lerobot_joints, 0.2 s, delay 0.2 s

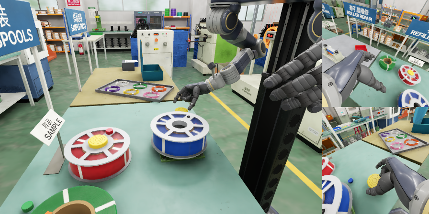R joints -6 -59 -27 128 -84 -55 147, 264 -182 83, 69 19 -69, 27 -96 0, 52, tips 15 1 125, 15 92 125, 6 44 74, -10 40 66, -22 39 60. L joints 86 48 -34 129 75 -96 56, 389 306 352, 39 -61 -69, -86 -50 -4, 96, tips 15 12 123, 21 -106 124, 4 -106 125, -13 -107 122, -28 -104 102. Torso joints 621. Base. Camera 658 481 428, -36 -83 -43, -92 40 0
{"right_j1.pos": -5.7, "right_j2.pos": -58.9, "right_j3.pos": -27.4, "right_j4.pos": 128.2, "right_j5.pos": -84.3, "right_j6.pos": -55.1, "right_j7.pos": 146.7, "right_grip.pos": 54, "right_thumb_x.pos": 15.2, "right_thumb_y.pos": 1.1, "right_thumb_z.pos": 124.6, "right_index_x.pos": 15.0, "right_index_y.pos": 92.5, "right_index_z.pos": 125.2, "right_middle_x.pos": 6.3, "right_middle_y.pos": 43.5, "right_middle_z.pos": 74.2, "right_ring_x.pos": -9.8, "right_ring_y.pos": 40.3, "right_ring_z.pos": 66.2, "right_little_x.pos": -21.7, "right_little_y.pos": 39.2, "right_little_z.pos": 59.6, "left_j1.pos": 85.7, "left_j2.pos": 47.7, "left_j3.pos": -33.9, "left_j4.pos": 129.1, "left_j5.pos": 75.0, "left_j6.pos": -95.8, "left_j7.pos": 56.5, "left_grip.pos": 100, "left_thumb_x.pos": 15.0, "left_thumb_y.pos": 12.0, "left_thumb_z.pos": 123.1, "left_index_x.pos": 21.1, "left_index_y.pos": -105.6, "left_index_z.pos": 124.2, "left_middle_x.pos": 4.0, "left_middle_y.pos": -106.2, "left_middle_z.pos": 125.3, "left_ring_x.pos": -12.6, "left_ring_y.pos": -106.9, "left_ring_z.pos": 121.5, "left_little_x.pos": -28.2, "left_little_y.pos": -104.4, "left_little_z.pos": 102.2, "t1.pos": 620.6, "forward.pos": 0.0, "left.pos": 0.0, "turn_left.pos": 0.0}

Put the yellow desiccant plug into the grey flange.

{"right_j1.pos": -5.8, "right_j2.pos": -56.9, "right_j3.pos": -25.4, "right_j4.pos": 123.4, "right_j5.pos": -84.5, "right_j6.pos": -53.9, "right_j7.pos": 150.4, "right_grip.pos": 54, "right_thumb_x.pos": 15.1, "right_thumb_y.pos": 1.0, "right_thumb_z.pos": 124.6, "right_index_x.pos": 15.0, "right_index_y.pos": 92.6, "right_index_z.pos": 125.2, "right_middle_x.pos": 6.3, "right_middle_y.pos": 44.1, "right_middle_z.pos": 74.3, "right_ring_x.pos": -9.8, "right_ring_y.pos": 40.4, "right_ring_z.pos": 66.7, "right_little_x.pos": -21.4, "right_little_y.pos": 39.0, "right_little_z.pos": 58.9, "left_j1.pos": 85.7, "left_j2.pos": 47.7, "left_j3.pos": -33.9, "left_j4.pos": 129.1, "left_j5.pos": 75.1, "left_j6.pos": -95.9, "left_j7.pos": 56.5, "left_grip.pos": 100, "left_thumb_x.pos": 15.0, "left_thumb_y.pos": 11.9, "left_thumb_z.pos": 123.1, "left_index_x.pos": 21.1, "left_index_y.pos": -105.6, "left_index_z.pos": 124.2, "left_middle_x.pos": 4.0, "left_middle_y.pos": -106.2, "left_middle_z.pos": 125.3, "left_ring_x.pos": -12.6, "left_ring_y.pos": -106.9, "left_ring_z.pos": 121.5, "left_little_x.pos": -28.2, "left_little_y.pos": -104.3, "left_little_z.pos": 102.2, "t1.pos": 620.6, "forward.pos": 0.0, "left.pos": 0.1, "turn_left.pos": 0.0}
